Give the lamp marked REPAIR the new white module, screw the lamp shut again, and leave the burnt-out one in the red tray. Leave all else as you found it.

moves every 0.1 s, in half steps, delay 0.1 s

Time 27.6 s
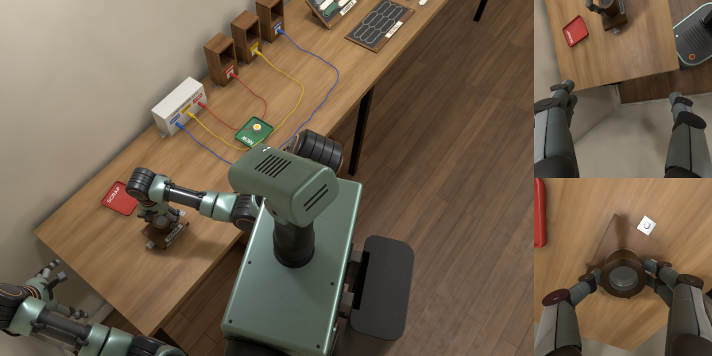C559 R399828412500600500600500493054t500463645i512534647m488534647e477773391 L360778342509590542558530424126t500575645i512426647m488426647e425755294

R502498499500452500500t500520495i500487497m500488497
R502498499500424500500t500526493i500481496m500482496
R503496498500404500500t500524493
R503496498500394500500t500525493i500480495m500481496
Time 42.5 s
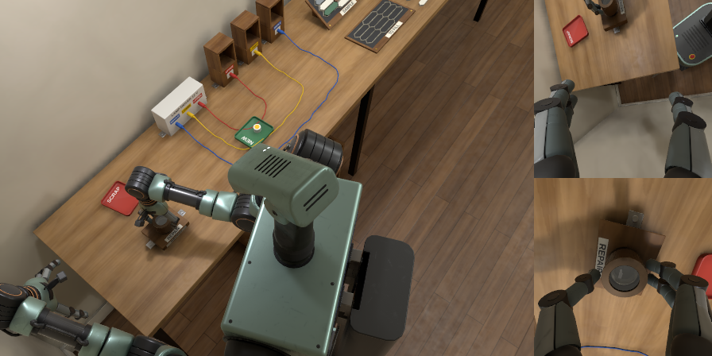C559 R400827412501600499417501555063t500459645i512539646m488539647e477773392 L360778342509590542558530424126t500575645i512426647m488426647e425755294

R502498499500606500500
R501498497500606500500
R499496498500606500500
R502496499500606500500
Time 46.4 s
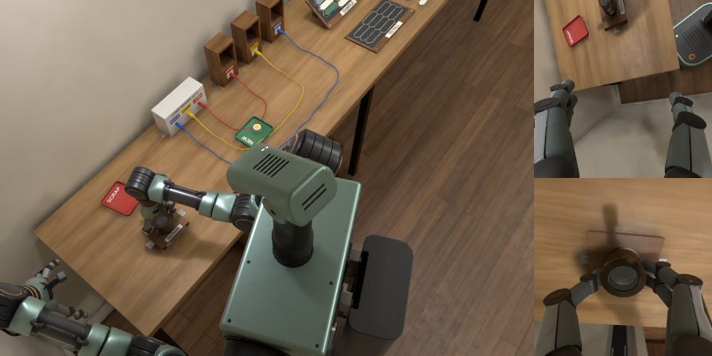C559 R399827412500600500535500594049t500466645i512533647m488533647e477773391 L360778342509590542558530424126t500575645i512426647m488426647e425755294

R504490499500398500500
R504490499500402500500
R504490499500402500500
R504490499500406500500
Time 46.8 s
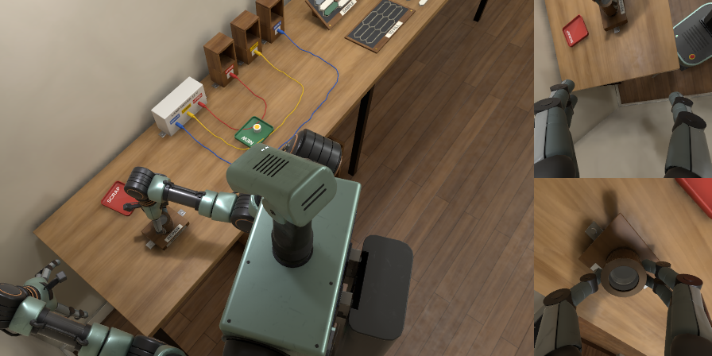C559 R399827412501600500464500593049t500466645i512533647m488533647e477773391 L360779342509590542558530424126t500575645i512426647m488426647e425755294

R504490499500420500500
R504490499500442500500
R504490499500468500500
hold
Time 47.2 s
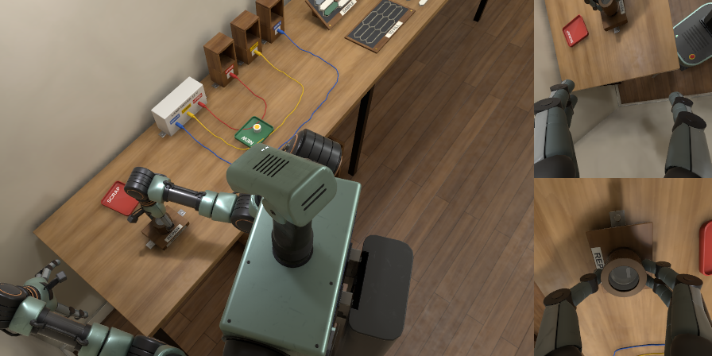C559 R400827412501600500422500563049t500467645i512533647m488533647e477773391 L360779342509590542558530424126t500575645i512426647m488426647e425755294

hold
R503490501500486500500
R503490501500470500500
R503490501500456500500
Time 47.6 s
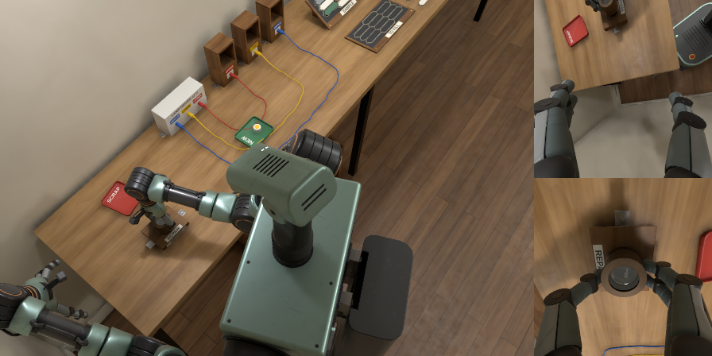C559 R400827412501600500417500555049t500466645i512533647m488533647e477773391 L360778342509590542558530424126t500575645i512426647m488426647e425755294

R503490501500450500500
R503490501500448500500
R503490501500446500500
R503490501502446499500
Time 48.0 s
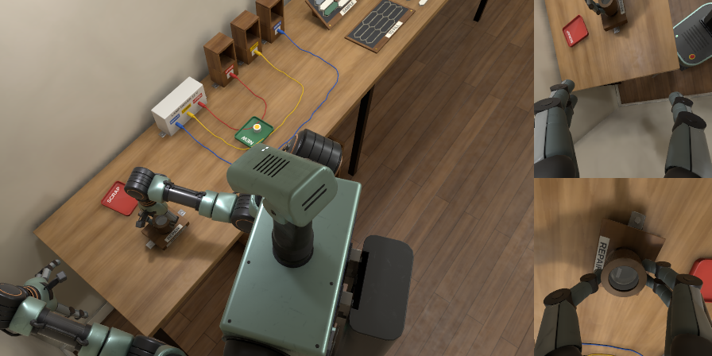C559 R400827412501600500402500517049t500467645i512533647m488533647e477773391 L360778342509590542558530424126t500575645i512426647m488426647e425755294

R503492501502448499500
R505500497499456498500
R503502498499466498500
R502500499500480500500
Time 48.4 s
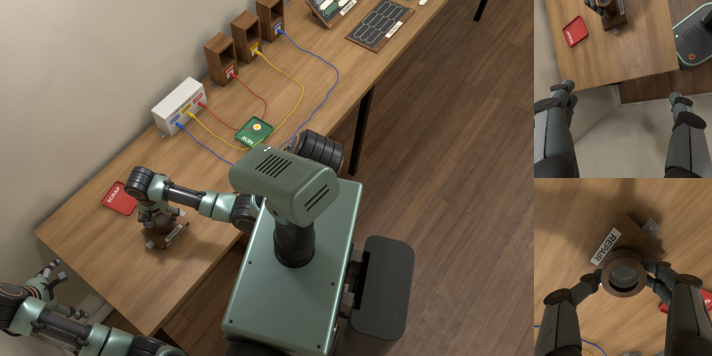C559 R400826412501600501401501487049t500467645i512533647m488533647e476773391 L360778342509590542558530424126t500575645i512426647m488426647e425755294

hold
hold
hold
R504494499
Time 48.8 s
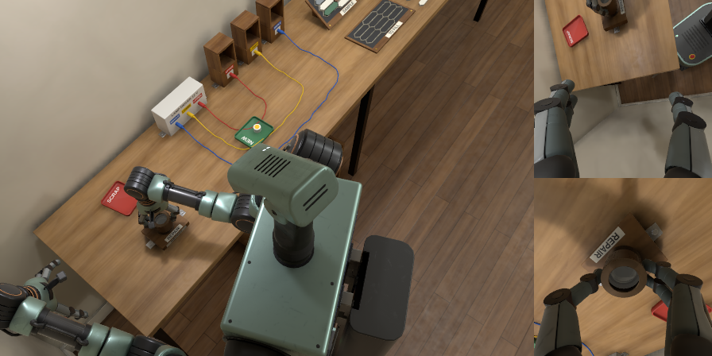C559 R400826412500600501402501481049t500467645i512533647m488533647e476773391 L360778342509590542558530424126t500575645i512426647m488426647e425755294

R504488499
R504478499
R502470499
R502464499
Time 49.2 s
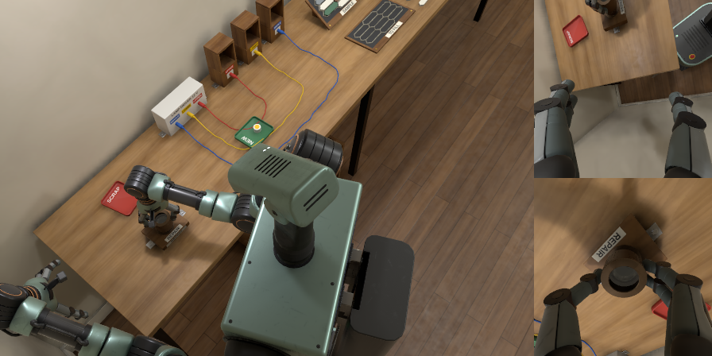C559 R400823412500600501402501482049t500467645i512533647m488533647e476773391 L360778342509590542558530424126t500575645i512426647m488426647e425755294

R502460499
R501468502500504500500
R500476507500508500500
R502484518500514500500
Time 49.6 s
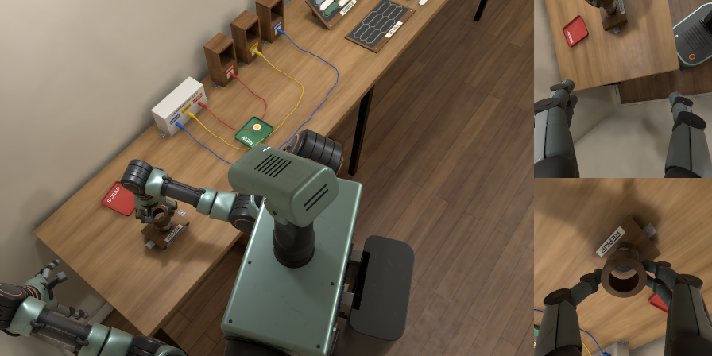C559 R400816413500600501401501483049t500467645i512533647m488533647e475772391 L360778342509590542558530424126t500575645i512426647m488426647e425755294

R500486529500522500500
R499490539500530500500
R497494547500534500500
R497498554500536500500
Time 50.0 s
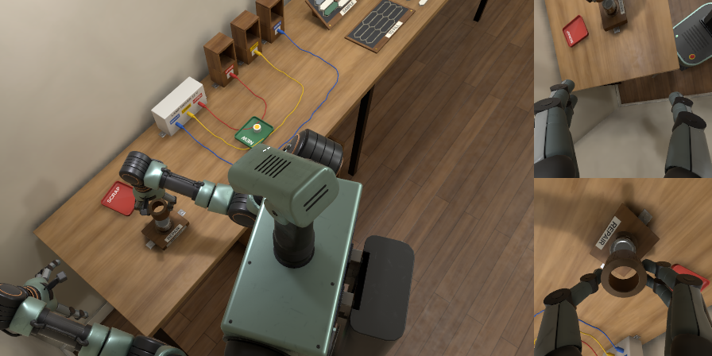C559 R399814419501600501400501501049t500467645i512533647m488533647e474771398 L360778342509590542558530424126t500575645i512426647m488426647e425755294

R495500555499536503500
R497506554499534503500
R497508554500534500500
R497514554500536500500
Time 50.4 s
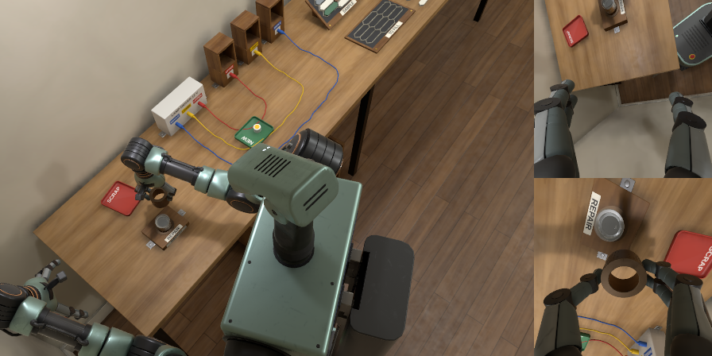C559 R398816431500600500404500527049t500467645i512533647m488533647e473767407 L360778342509590542558530424126t500575645i512426647m488426647e425755294

R498518552501536502500
R498528552501536502500
R497534543501532502500
R499544532501526502500
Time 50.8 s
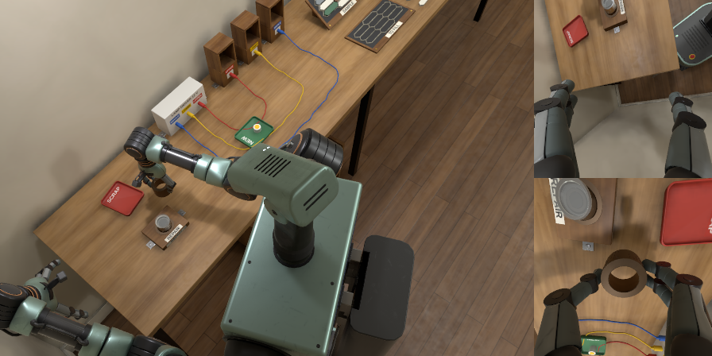C559 R397822444500600500416500554049t500467645i512533647m488533647e471764413 L360778342509590542558530424126t500575645i512426647m488426647e425755294

R499548517501518502500
R502544506
R503532501500502500500
R503522498
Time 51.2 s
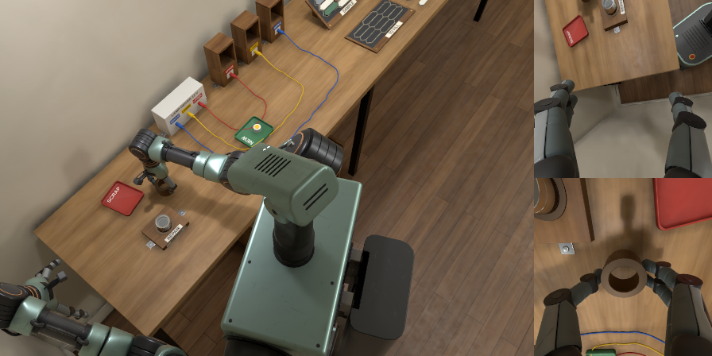C559 R397831446500600501420500561049t500467645i512533647m488533647e469762414 L360778342509590542558530424126t500575645i512426647m488426647e425755294

R502512499
R501504497
hold
R503498498
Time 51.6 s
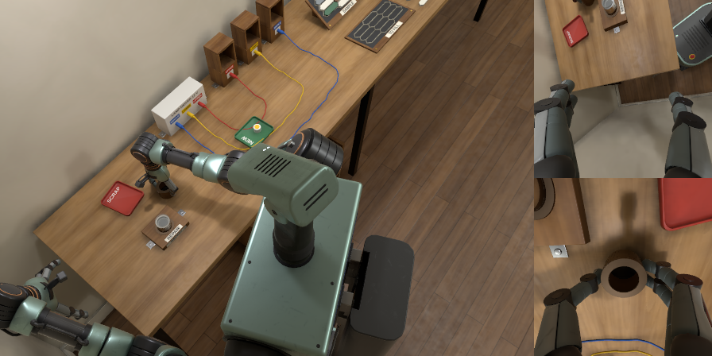C559 R396834447500600500420500561049t500467645i512533647m488533647e468762414 L360778342509590542558530424126t500575645i512426647m488426647e425755294

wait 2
R503498498
Rt500512497i500490498m500490498
Rt500499500i500499500m500499500
R503496498t500499500i500501500m500501500
Rt500498500i500503500m500503500
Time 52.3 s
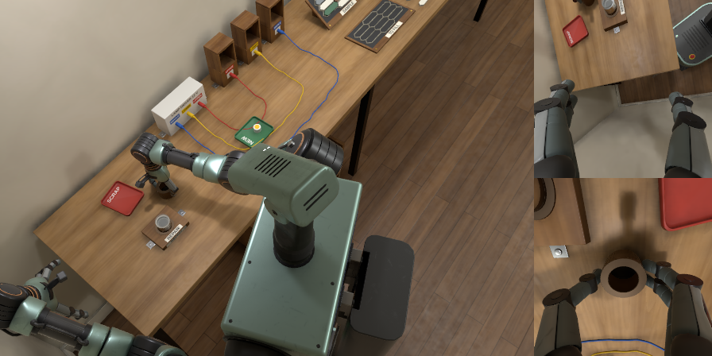C559 R396834446500600501420500561053t500464645i512534647m488534647e469762414 L360778342509590542558530424126t500575645i512426647m488426647e425755294

R502496499t500497500i500504500m500504500
Rt500493500i500508500m500508500
R502486499t500491500i500509500m500509500
R503472498t500493500
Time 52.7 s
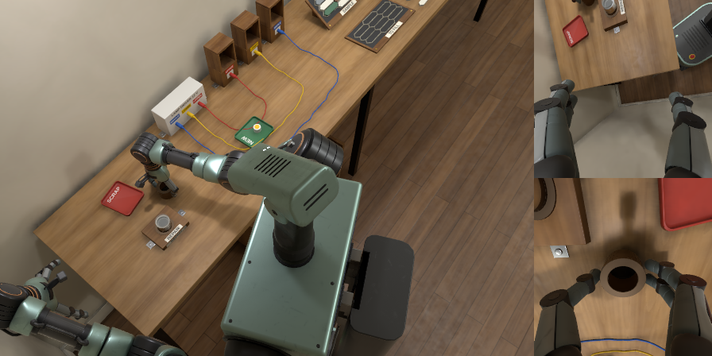C559 R396833446500600500420500561066t500458645i512541647m488541647e469762414 L360778342509590542558530424126t500575645i512426647m488426647e425755294

R503460498i500503500
R503450498t500499500
R502454496499502503500
R503464493499508506500
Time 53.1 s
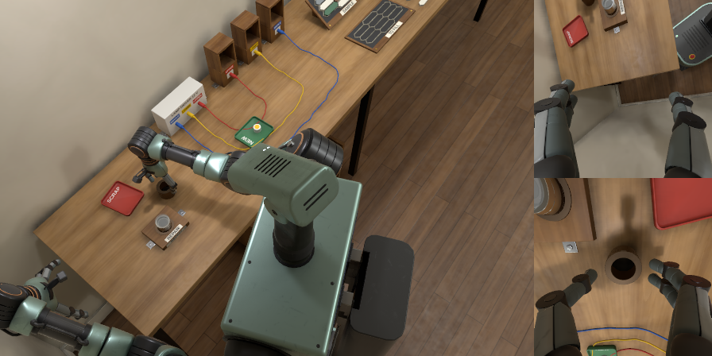C559 R396824446499600500421499561072t500455645i512544647m488544647e471763414 L360778342509590542558530424126t500575645i512426647m488426647e425755294

R505474485498514508500
R505474475498520516500
R507478467498524518500
R510480460496526519500
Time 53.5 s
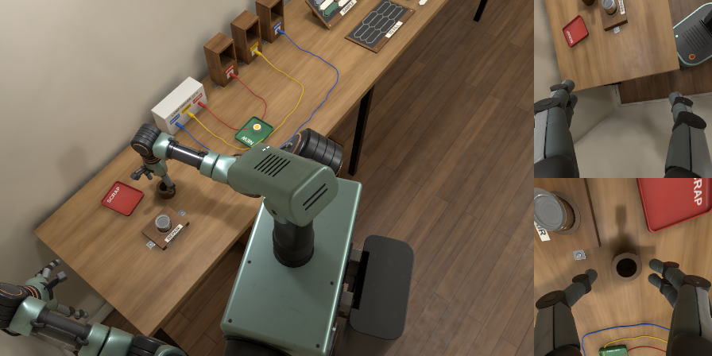C559 R397819441488599500432492573072t500455645i512544647m488544647e478768413 L360778342509590542558530424126t500575645i512426647m488426647e425755294

R509484456493528522500
R510488453492528524500
R508490454491528523500
R509492451490528521500
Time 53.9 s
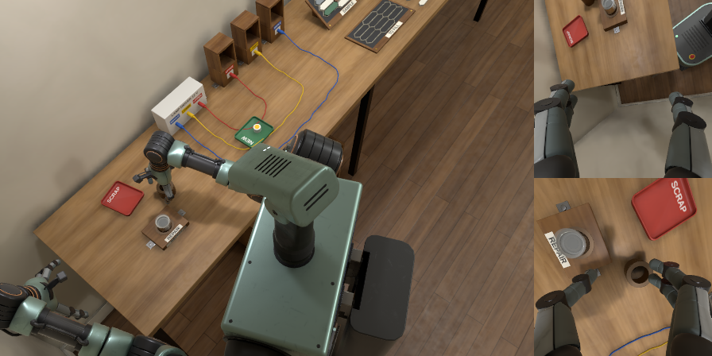C559 R398816432473596499448487585072t500455645i512544647m488544647e489775409 L360778342509590542558530424126t500575645i512426647m488426647e425755294

R508496454490526521500
R508498454488526522500
R510498453486526523500
R510500453486526523500
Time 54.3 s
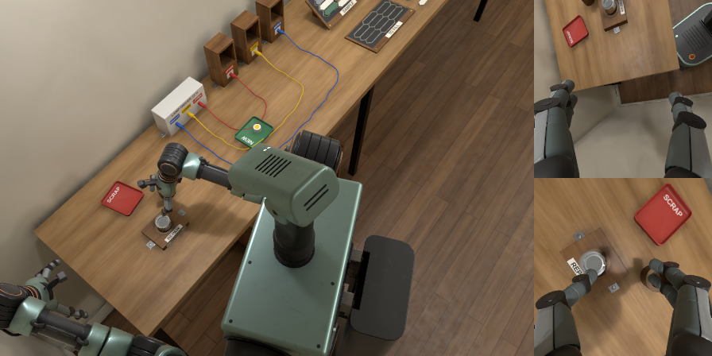C559 R399816423458591497468488594072t500455645i512544647m488544647e500779403 L360778342509590542558530424126t500575645i512426647m488426647e425755294

R509502456485526521500
R507504460484524520500
R505506468486520519500
R505508475486516516500
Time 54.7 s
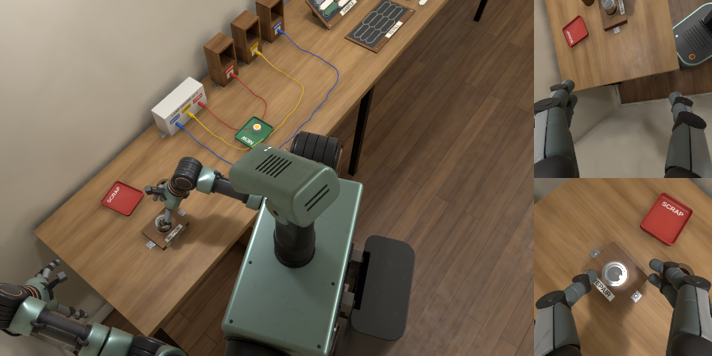C559 R400817414444583497487495599072t500455645i512544647m488544647e509782396 L360778342509590542558530424126t500575645i512426647m488426647e425755294

R504508483490512511500
R503508491495506508500
R504506495498502504500
R503504498
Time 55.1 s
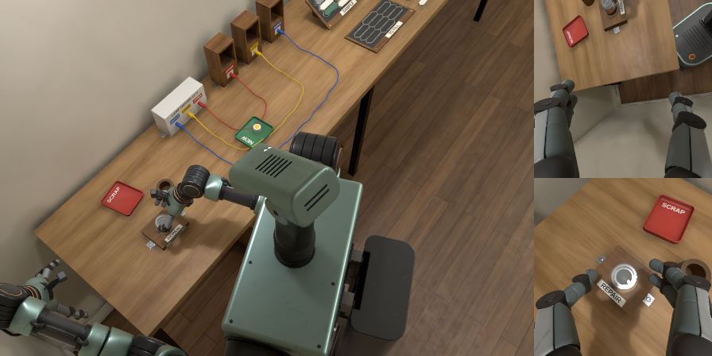C559 R401819412439579496493499600072t500455645i512544647m488544647e513782393 L360778342509590542558530424126t500575645i512426647m488426647e425755294

hold
hold
hold
R502506499t500505500i500495500m500495500
R502514499
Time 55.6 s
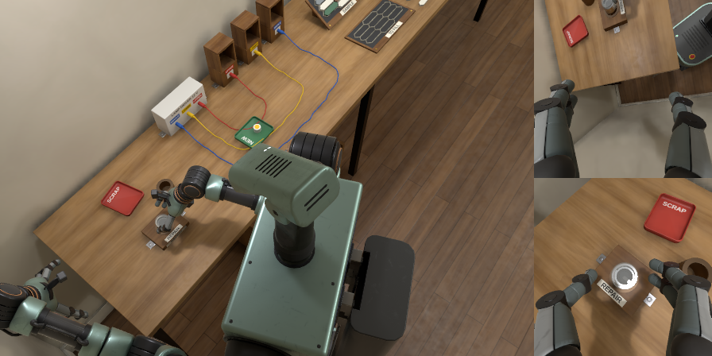C559 R401820412439579496493499600071t500455645i512543647m488544647e513782393 L360778342509590542558530424126t500575645i512426647m488426647e425755294

R502522499498500501500t500505500i500495500
R503526501t500505500i500495500m500495500
R503526501t500505500i500495500m500495500
R503524501500502500500t500505500i500495500m500495500
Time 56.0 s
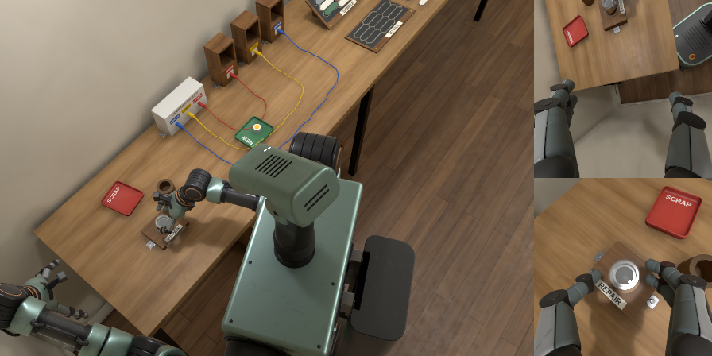C559 R401826412439579495493500600057t500463645i512536647m488537647e513782393 L360778342509590542558530424126t500575645i512426647m488426647e425755294

R502518499t500505500i500495500m500495500
R502510499t500505500i500495500m500495500
Rt500505500i500495500m500495500
Rt500505500i500495500m500494500
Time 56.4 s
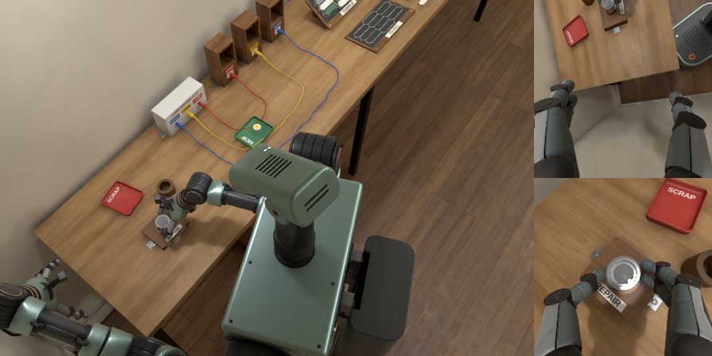C559 R401828412439579496494500600047t500468645i512532647m488532647e513782393 L360778342509590542558530424126t500575645i512426647m488426647e425755294

Rt500505500i500494500m500494500
Rt500505500i500494500m500494500
Rt500501500i500499500m500498500
R502496499t500505499i500497499m500496499
R502488499t500510497i500494498m500493498
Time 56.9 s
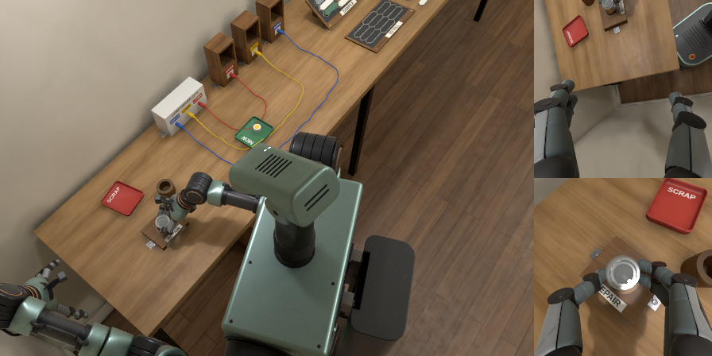C559 R401828412439579496494500600042t500470646i512528647m488529647e513782393 L360778342509590542558530424126t500575645i512426647m488426647e425755294

R502478499t500512496i500492497m500491497
R502472499i500492498
R504472499t500512497i500491498m500490497
R513474501500502500500m500490498
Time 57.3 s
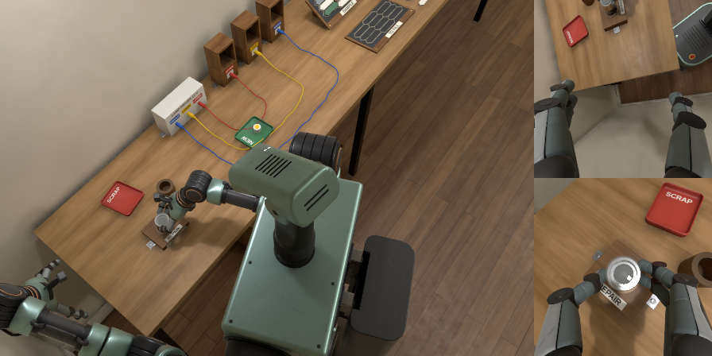C559 R401823412439579496494500600040t500471645i512528646m488528647e514782393 L360778342509590542558530424126t500575645i512426647m488426647e425755294

R526478507500506500500
R549484513500508500500
R568490520500512500500
R586500525500514500500
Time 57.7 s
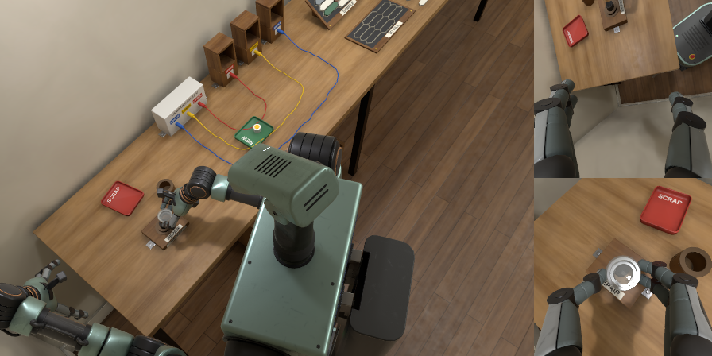C559 R408820414439579499498500600039t500471645i512528646m488528647e523781397 L360778342509590543558530424126t500575645i512426647m488426647e425755294

R594510527500514500500
R588522526501514502500
R580532524501514502500
R555540515500510500500
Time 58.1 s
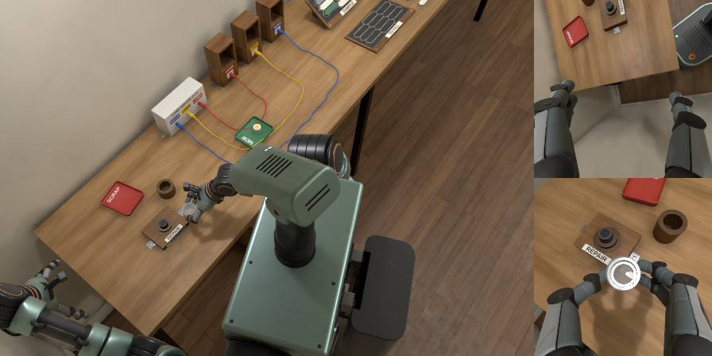C559 R427823420439579505509500600039t500471645i512528646m488528647e543775405 L360778342509590542558530424126t500575645i512426647m488426647e425755294

R532548508500506500500
R514544503500504500500
R504534499
R501522497
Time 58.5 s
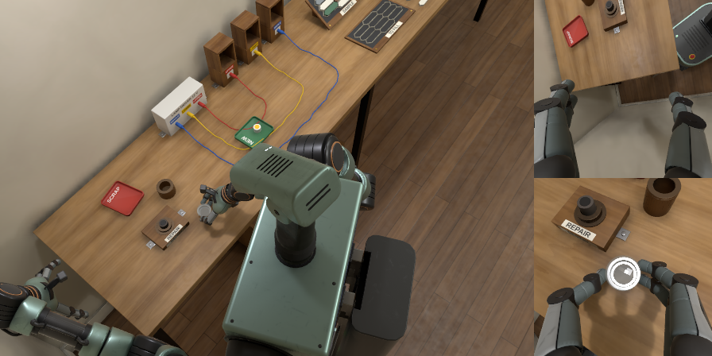C559 R433833422439579508513500599039t500471645i512528646m488528647e546774403 L360778342509590542558530424126t500575645i512426647m488426647e425755294

R502514499
R502506499
R502500499
hold
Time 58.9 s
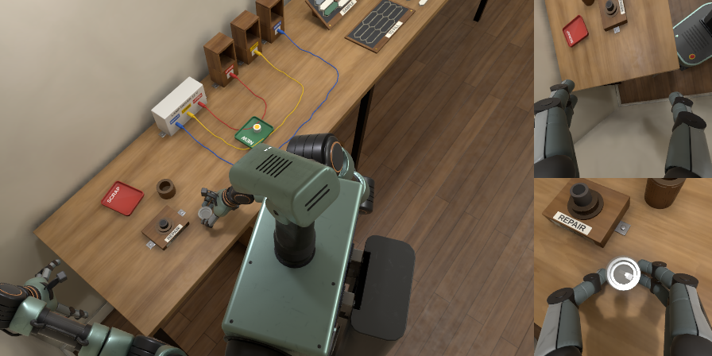C559 R432836422439579508513500599040t500471645i512527646m488528647e545775402 L360778342509590542558530424126t500575645i512426647m488426647e425755294

hold
R502498499t500509498i500493499m500493498
Rt500503500i500498500m500497500
Rt500499500i500501500m500501500
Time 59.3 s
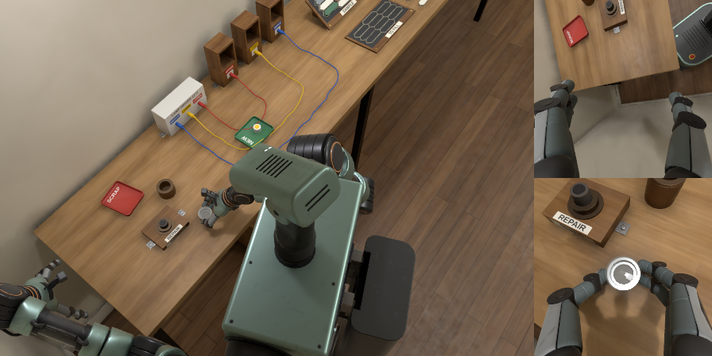C559 R433836422439579508513500599041t500470645i512528647m488529647e545775402 L360778342509590542558530424126t500575645i512426647m488426647e425755294

R502496499t500498500i500502500m500502500
Rt500497500i500503500m500504500
R502494499t500496500i500504500m500504500
R502482499t500492500i500508500m500508500
R502468499t500494500
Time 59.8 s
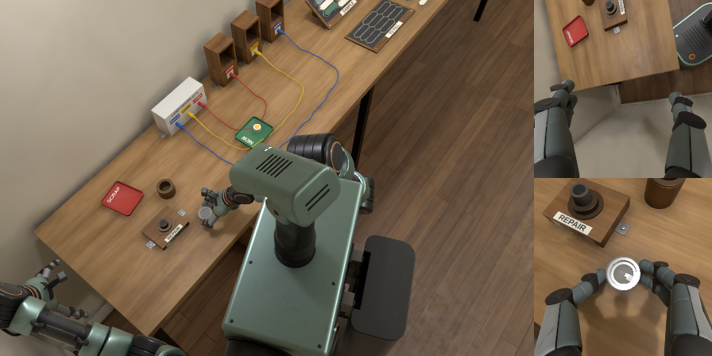C559 R433835422439579508513500599048t500467645i512531647m488532647e545774403 L360778342509590542558530424126t500575645i512426647m488426647e425755294

R502454499
R498446497t500498500
R484444494501496497500
R465452487500492493500i500501500
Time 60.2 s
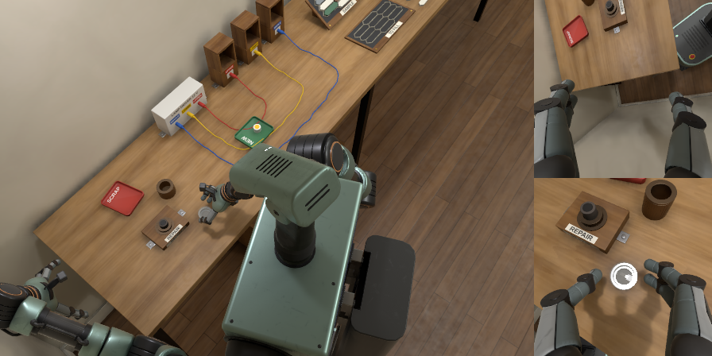C559 R432825422439579508513500599059t500461645i512537647m488538647e545773407 L360778342509590542558530424126t500575645i512426647m488426647e425755294

R439464480501488490500
R419472471500486488500
R410482468500486488500
R414492467500486488500
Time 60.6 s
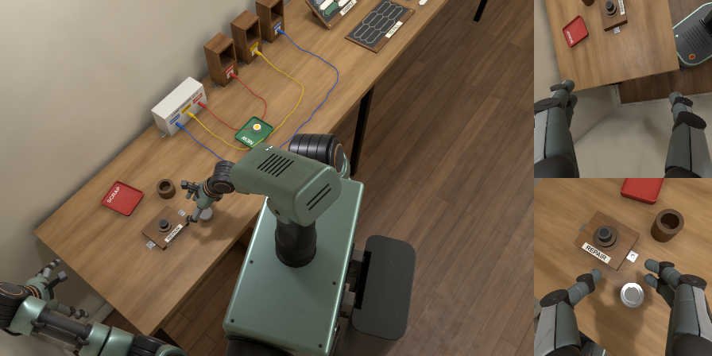C559 R418818418445583503504500600060t500461645i512538647m488538647e525781399 L360778342509590542558530424126t500575645i512426647m488426647e425755294

R428498473500486488500
R446504480499488491500
R467506486499492496500
R486508493499496498500
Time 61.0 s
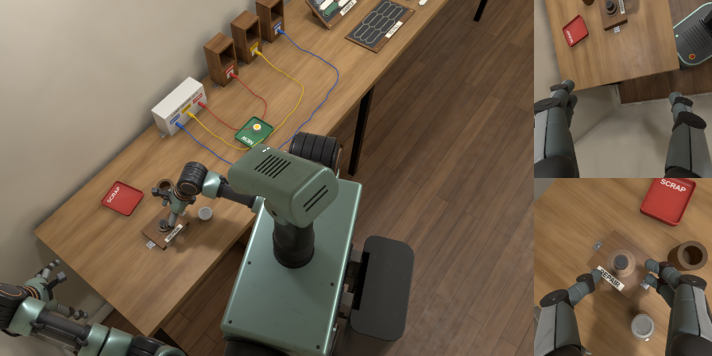C559 R404819412451587497495500600060t500461645i512538647m488538647e508782393 L360778342509590542558530424126t500575645i512426647m488426647e425755294

R496506498
R497502499
R499500498500500500500
hold
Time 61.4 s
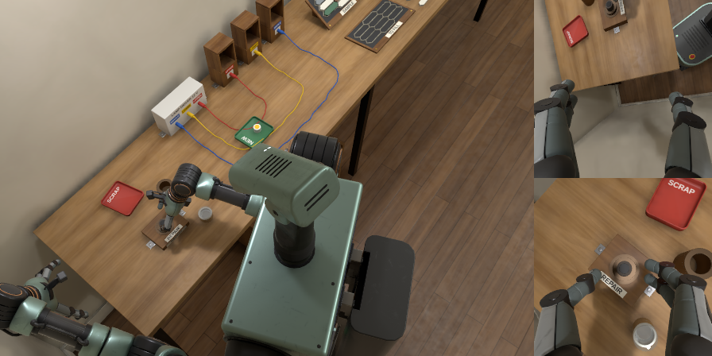C559 R402820412452587496494501600060t500461645i512538647m488538647e506782393 L360778342509590542558530424126t500575645i512426647m488426647e425755294

hold
hold
R500502500501500487500t500505500i500495500m500495500
R496508501503500472500
